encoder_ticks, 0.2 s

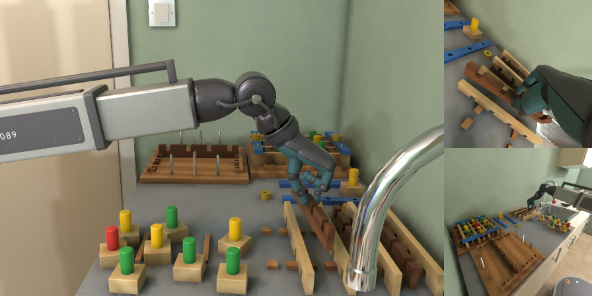R joints 15 99 132 2 -61 -3, 748 -160 1023, 1 0 -100, 98 -21 1, 0, tips 15 39 122, 16 61 122, 7 33 70, -8 28 64, -17 31 57. Torso joints 629. Base. Camera 395 -814 1338, 26 92 -29, 96 -27 1
2213,3171,132,2068,1348,2016,0,15,39,122,16,61,122,7,33,70,-8,28,64,-17,31,57,629,0,0,2048

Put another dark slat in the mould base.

2184,3204,119,2113,1311,1944,0,16,51,118,17,51,120,7,32,70,-8,28,64,-16,31,58,629,0,0,2048
